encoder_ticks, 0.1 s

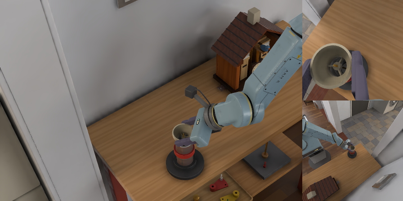R joints -24 40 33 111 59 -40 134, 504 444 150, 66 45 -60, 61 -79 7, 56. Torso joints 475. Camera -135 897 1080, 60 -34 -72, -56 -82 -9
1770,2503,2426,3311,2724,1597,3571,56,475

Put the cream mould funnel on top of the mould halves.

1771,2508,2427,3312,2718,1591,3579,50,475
